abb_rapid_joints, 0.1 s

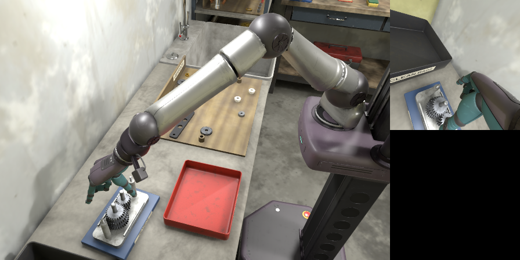R joints -28 55 9 63 -25 26 25, 662 387 1015, 1 1 -100, 91 42 1, 71, tips 15 -12 123, 15 103 124, 6 44 77, -10 40 66, -21 39 59. Torso joints 772. Base. Camera 357 810 1697, 13 -72 -68, -98 -20 1
MoveAbsJ [-28.1,55.3,8.8,63.3,-25.1,25.6,24.9], vmax, fine, tool0;
g_MoveTo 70.6;
Set_thumb [15.1,-11.9,123.1];
Set_index [15.1,103.5,124.4];
Set_middle [6.3,43.9,76.7];
Set_ring [-10.1,39.9,66.1];
Set_little [-21.2,39.5,59.3];
Set_torso [771.5];
Set_base [0.0,0.0,0.0];

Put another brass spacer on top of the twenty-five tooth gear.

g_MoveTo 71.3;
Set_thumb [15.2,-12.0,123.2];
Set_index [15.7,105.7,123.5];
Set_middle [6.2,43.4,75.0];
Set_ring [-10.2,39.8,66.2];
Set_little [-20.9,39.5,59.3];
Set_base [-0.2,0.0,0.0];
